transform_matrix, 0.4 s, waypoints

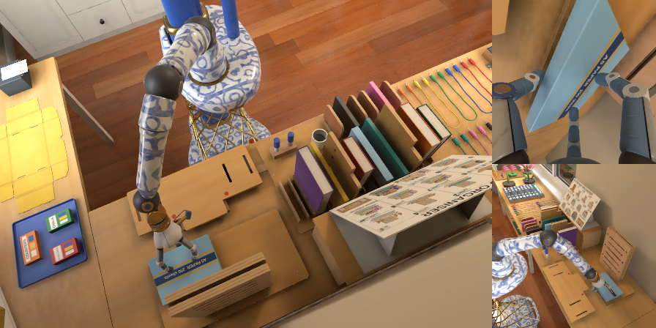R 651 -334 58, 55 0 -84, 84 0 55, 82, tips 0 -57 146, 39 22 147, -39 22 147. Base. Camera 929 -125 1129, -42 9 -90, 39 92 -9
matrix: -0.001 0.837 0.548 0.651 1.000 0.000 0.001 -0.334 0.001 0.548 -0.837 0.058; gripper: 0.082; thumb: 0.000 -0.057 0.146; index: 0.039 0.022 0.147; middle: -0.039 0.022 0.147
base: 0.000 0.000 0.000

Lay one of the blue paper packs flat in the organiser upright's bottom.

matrix: -0.001 0.839 0.545 0.644 1.000 0.001 0.001 -0.333 0.001 0.545 -0.839 0.046; gripper: 0.101; thumb: 0.000 -0.061 0.147; index: 0.050 0.029 0.147; middle: -0.050 0.029 0.147
